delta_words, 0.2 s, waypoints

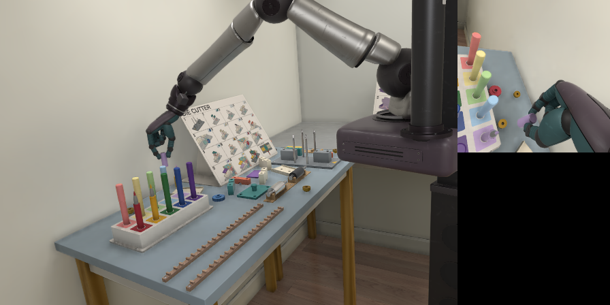R -234 247 1046, -1 100 1, -99 -1 -12, 4, tips 15 32 124, 16 59 125, 6 44 65, -10 41 57, -22 41 52. Base. Camera 420, -3 25 97, 99 11 0

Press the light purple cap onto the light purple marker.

R right 33 up 16 near 24 ccw 1 tipright 1 close 4t503511497i501491497m500500499r500501499l500500499
